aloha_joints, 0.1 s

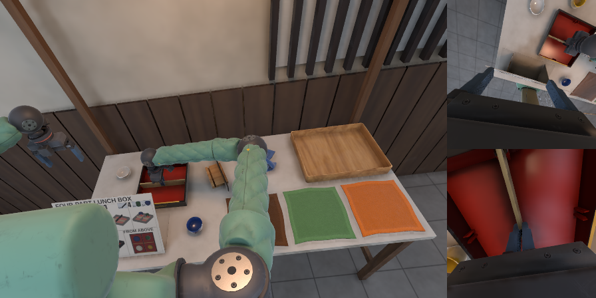R joints 72 20 -97 88 -107 76 -12, 759 60 840, 0 0 -100, -99 12 0, 5. L joints 94 64 -83 120 96 -98 57, 655 322 1230, 0 0 -100, 0 -100 0, 110. Torso joints 797. Base. Camera -28 -251 1878, 67 -3 -74, -16 -98 -10
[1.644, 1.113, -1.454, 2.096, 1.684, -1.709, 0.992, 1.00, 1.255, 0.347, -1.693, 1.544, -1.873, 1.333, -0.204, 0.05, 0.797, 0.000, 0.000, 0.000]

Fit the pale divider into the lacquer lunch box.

[1.643, 1.113, -1.454, 2.096, 1.683, -1.709, 0.992, 1.00, 1.253, 0.345, -1.694, 1.540, -1.874, 1.331, -0.205, 0.00, 0.797, 0.000, 0.000, 0.000]
